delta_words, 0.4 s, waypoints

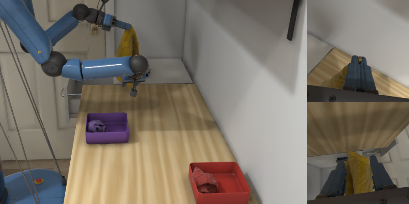R -80 646 1551, -19 64 74, -97 0 -25, 45. L -104 453 1762, 92 32 23, 31 -25 -91, 3. Base. Camera 1590, 1 43 90, 100 -3 0

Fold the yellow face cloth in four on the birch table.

R away 1 close 1 L away 16 tipaway 9 ccw 2 tipleft 3 close 2 B500500500
